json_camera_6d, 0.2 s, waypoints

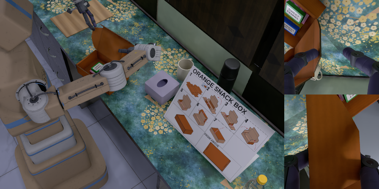R -97 -218 1487, -63 -15 77, -77 -1 -63, 4, tips 0 -14 144, 0 7 142. L -257 -363 1567, 42 76 49, 1 -55 84, 38, tips 0 26 146, 0 -29 146. Base. Camera 2006, 0 -60 -80
{"right": {"position": [-0.097, -0.218, 1.487], "rotation": [-0.102, 0.988, 0.112, -0.774, -0.008, -0.633], "gripper": 0.004, "thumb": [0.000, -0.014, 0.144], "index": [0.000, 0.007, 0.142]}, "left": {"position": [-0.257, -0.363, 1.567], "rotation": [-0.908, 0.344, 0.241, 0.015, -0.546, 0.838], "gripper": 0.038, "thumb": [0.000, 0.026, 0.146], "index": [0.000, -0.029, 0.146]}, "base": [0.000, 0.000, 0.000]}

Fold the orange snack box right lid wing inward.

{"right": {"position": [-0.097, -0.219, 1.487], "rotation": [-0.103, 0.988, 0.114, -0.770, -0.006, -0.638], "gripper": 0.000, "thumb": [0.000, -0.006, 0.142], "index": [0.000, 0.006, 0.142]}, "left": {"position": [-0.269, -0.375, 1.576], "rotation": [-0.897, 0.298, 0.326, 0.155, -0.479, 0.864], "gripper": 0.045, "thumb": [0.000, 0.029, 0.146], "index": [0.000, -0.032, 0.146]}, "base": [0.000, 0.000, 0.000]}
